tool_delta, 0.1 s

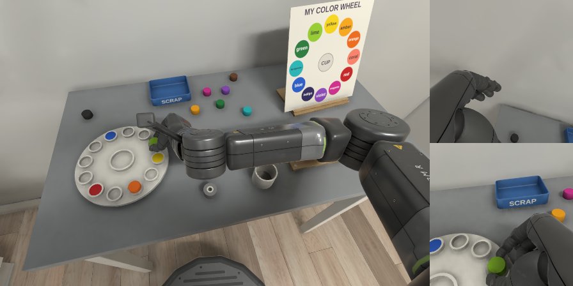R -143 426 301, -67 74 7, 11 0 99, 13, tips 15 27 124, 15 64 125, 7 45 62, -10 42 56, -22 42 51. L -398 158 280, 52 70 49, 69 0 -73, 96, tips 15 12 123, 21 -106 124, 4 -106 125, -13 -107 122, -28 -104 102. Base. Camera 456, 1 82 57, 100 -1 0

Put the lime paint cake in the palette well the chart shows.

R500500498499500501503t500498500i500502500m500500500r500500500l500500500 L500500500
